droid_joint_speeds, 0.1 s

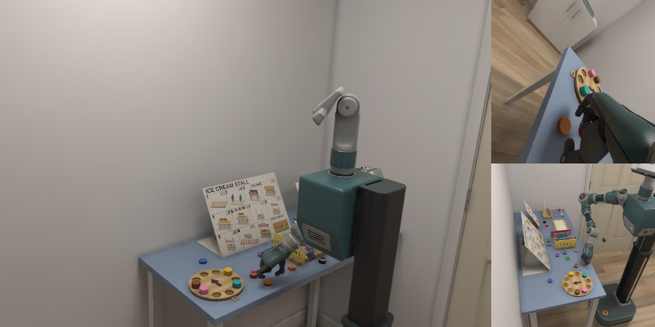R joints 58 51 -106 128 16 -41 22, 351 -27 28, 29 -6 -96, 23 97 1, 27, tips 16 18 107, 16 76 108, 6 44 74, -10 40 66, -21 39 59. Torso joints 752. Base. Camera -730 1030 910, 73 -62 -28, -64 -77 4

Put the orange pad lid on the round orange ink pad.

[-0.06, -0.06, 0.01, -0.11, -0.04, 0.04, 0.01, 0.72, 0.000, 0.000, 0.000, 0.000, 0.000, 0.000, 0.000, 0.000, 0.000, 0.000, 0.000, 0.000, 0.000, 0.000, 0.000, -0.001, 0.000, 0.000, 0.00]
